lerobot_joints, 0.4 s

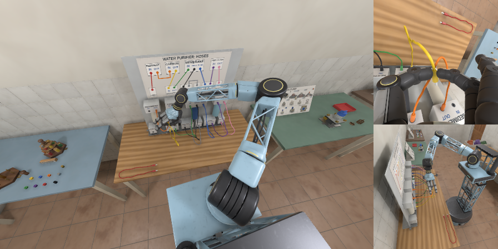R joints 52 74 82 118 -67 54 -37, 634 148 1160, 2 41 -91, -11 91 41, 6, tips 0 -18 157, 30 95 176, 0 11 160, -30 95 176. Torso joints 741. Base. Head -16 50. Camera 14 182 1888, 62 -18 -77, -28 -96 0
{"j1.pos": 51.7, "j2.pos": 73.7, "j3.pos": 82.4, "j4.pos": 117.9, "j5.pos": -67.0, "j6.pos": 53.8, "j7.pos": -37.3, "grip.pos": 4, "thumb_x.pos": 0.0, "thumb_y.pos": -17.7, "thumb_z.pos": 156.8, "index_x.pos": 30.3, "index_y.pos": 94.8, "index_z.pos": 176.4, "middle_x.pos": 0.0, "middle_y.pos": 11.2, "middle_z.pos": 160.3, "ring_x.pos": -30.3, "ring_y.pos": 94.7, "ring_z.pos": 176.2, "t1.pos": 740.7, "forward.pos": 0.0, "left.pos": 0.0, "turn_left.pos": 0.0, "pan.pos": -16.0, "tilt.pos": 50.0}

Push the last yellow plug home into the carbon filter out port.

{"j1.pos": 58.2, "j2.pos": 77.9, "j3.pos": 83.2, "j4.pos": 109.1, "j5.pos": -61.5, "j6.pos": 52.9, "j7.pos": -38.5, "grip.pos": 0, "thumb_x.pos": 0.0, "thumb_y.pos": -2.0, "thumb_z.pos": 146.9, "index_x.pos": 30.3, "index_y.pos": 94.7, "index_z.pos": 176.5, "middle_x.pos": 0.0, "middle_y.pos": -15.7, "middle_z.pos": 140.2, "ring_x.pos": -30.3, "ring_y.pos": 94.4, "ring_z.pos": 176.5, "t1.pos": 740.6, "forward.pos": 0.0, "left.pos": 0.0, "turn_left.pos": 0.0, "pan.pos": -15.9, "tilt.pos": 50.0}
